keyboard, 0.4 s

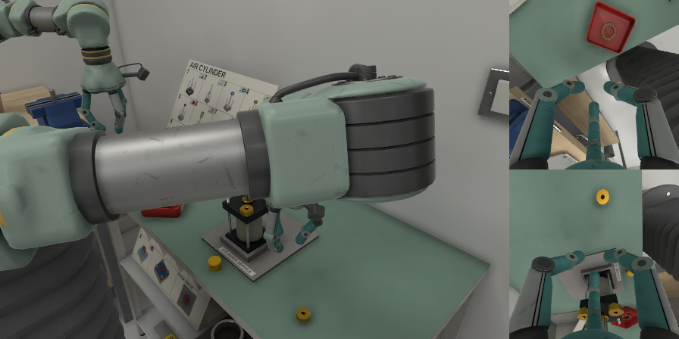R 46 456 532, 0 100 0, -100 0 8, 35, tips 0 -25 146, 22 12 146, -22 13 146. L -347 347 823, 0 100 -1, 70 0 -71, 34, tips 0 25 146, 21 -13 147, -22 -13 147. Base. Camera 566, -1 50 86, 100 3 0

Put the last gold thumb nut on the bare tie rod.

R> d11 f25 s39 q13
